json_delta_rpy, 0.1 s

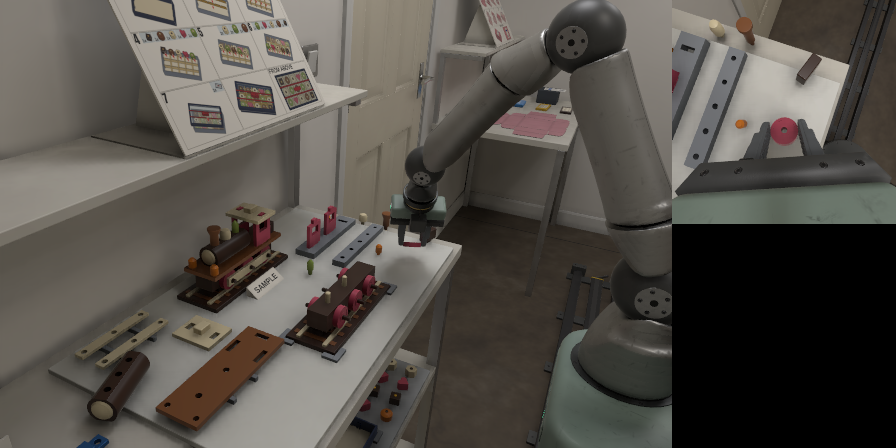R 480 -193 61, 15 -38 -91, -91 -41 1, 39. Base. Camera 165 837 591, 40 -81 -43, -89 -46 4

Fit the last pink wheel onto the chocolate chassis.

{"arm": {"position": {"x": 7.0, "y": 11.4, "z": 0.2}, "rotation": {"roll": 2.9, "pitch": 1.0, "yaw": 3.1}, "grip": 0.30}}
